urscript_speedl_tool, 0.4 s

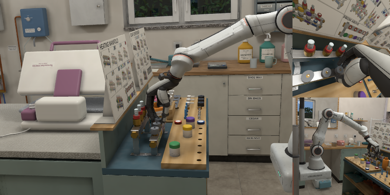R 31 466 1445, 0 100 -5, -68 3 73, 34, tips 21 39 177, 34 94 178, 9 94 178, -15 59 89, -31 57 80. Base. Camera 1435, -1 25 97, 100 5 0

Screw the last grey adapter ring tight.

speedl(in_tool([0.002, 0.001, -0.001, 0.00, 0.01, -0.06]), a=5)
rq_move(194)
set_thumb([0.000, 0.004, 0.000])
set_index([0.000, 0.000, 0.000])
set_middle([0.000, -0.003, 0.000])
set_ring([0.000, -0.003, 0.008])
set_little([0.000, -0.004, 0.009])
set_base([0.000, 0.000, 0.000])
